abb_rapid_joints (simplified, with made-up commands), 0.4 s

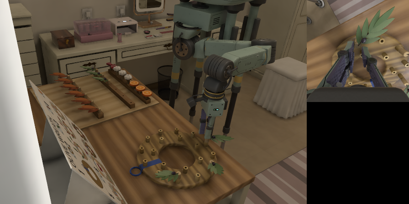R joints -98 102 82 101 77 95 36, 572 360 81, 0 0 -100, 65 76 0, 17. Torso joints 590. Base. Camera 1293 723 672, -65 -55 -52, -67 74 5
MoveAbsJ [-97.8,102.0,82.5,101.0,77.0,95.1,36.0], v10, fine, tool0;
g_MoveTo 16.7;
Set_torso [589.7];
Set_base [0.0,0.0,0.0];

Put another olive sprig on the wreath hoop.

MoveAbsJ [-97.4,106.1,75.5,106.5,70.6,98.7,35.7], v200, fine, tool0;
Set_base [-0.2,-0.1,0.0];
